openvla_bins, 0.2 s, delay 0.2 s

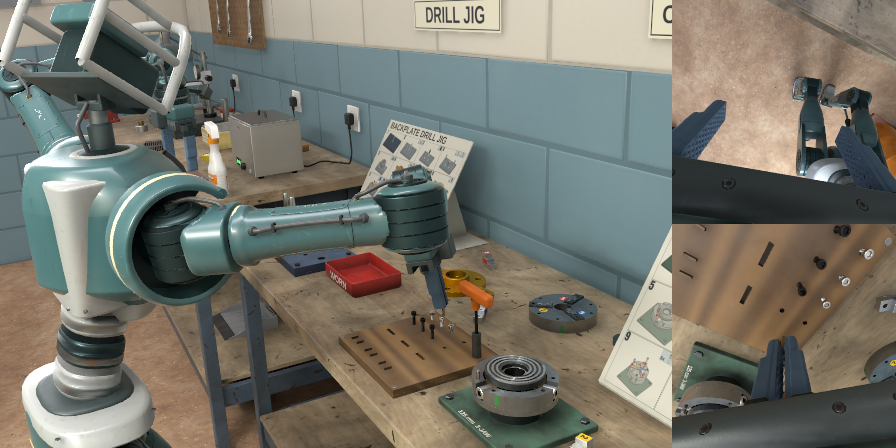R 180 131 1248, 26 94 23, 37 -32 87, 4. L -327 -133 1524, 7 95 31, 56 21 -80, 110. Base. Camera 628, -7 -95 -31

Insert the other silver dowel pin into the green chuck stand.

138 117 102 125 74 110 0 128 128 128 128 128 128 255 128 128 128
